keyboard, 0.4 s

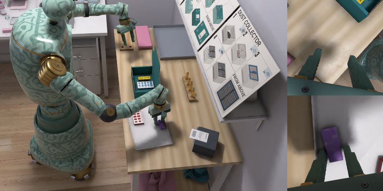R 144 1328 1000, 6 99 -13, -90 0 -44, 32. L -40 1195 1529, 23 93 -30, -79 0 -61, 50. Base. Camera 1348, 3 74 67, 100 -4 0

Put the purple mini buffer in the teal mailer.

R> x6
